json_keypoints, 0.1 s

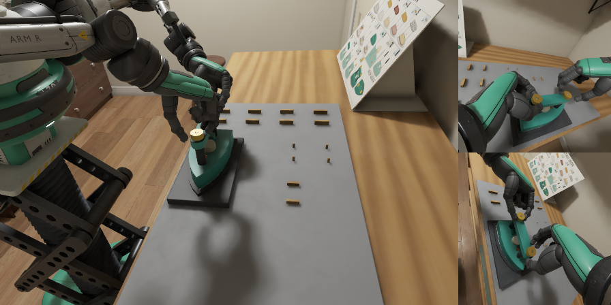R 443 -42 144, 2 -2 -100, 70 72 0, 33, tips 15 23 124, 24 71 125, 6 71 126, -10 40 66, -22 39 60. L 446 64 130, 0 -82 -57, -100 1 -1, 9, tips 17 -29 124, 16 -62 124, 7 -45 63, -10 -43 56, -22 -42 51. Base. Camera 615 -493 442, -19 78 -60, 98 18 -9
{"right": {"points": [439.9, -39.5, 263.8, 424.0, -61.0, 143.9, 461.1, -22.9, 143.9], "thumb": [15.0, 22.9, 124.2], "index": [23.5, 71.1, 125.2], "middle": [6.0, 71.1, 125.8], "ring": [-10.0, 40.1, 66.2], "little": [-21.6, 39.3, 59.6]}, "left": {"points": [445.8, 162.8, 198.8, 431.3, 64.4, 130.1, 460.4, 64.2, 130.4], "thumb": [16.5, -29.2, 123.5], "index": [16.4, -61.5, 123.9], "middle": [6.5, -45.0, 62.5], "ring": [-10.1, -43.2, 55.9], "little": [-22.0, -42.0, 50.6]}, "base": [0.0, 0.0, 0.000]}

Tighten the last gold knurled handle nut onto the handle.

{"right": {"points": [443.8, -39.6, 262.7, 435.1, -65.5, 142.9, 455.9, -16.5, 142.6], "thumb": [15.2, 23.0, 124.2], "index": [23.7, 71.4, 125.2], "middle": [6.0, 71.1, 125.7], "ring": [-10.0, 40.1, 65.9], "little": [-21.5, 39.4, 59.4]}, "left": {"points": [446.9, 163.1, 191.9, 436.2, 65.1, 122.8, 456.2, 65.0, 122.8], "thumb": [16.6, -48.9, 116.8], "index": [18.0, -45.8, 118.3], "middle": [6.5, -44.8, 63.3], "ring": [-10.3, -42.7, 55.6], "little": [-21.4, -41.7, 51.1]}, "base": [0.1, -0.1, 0.000]}
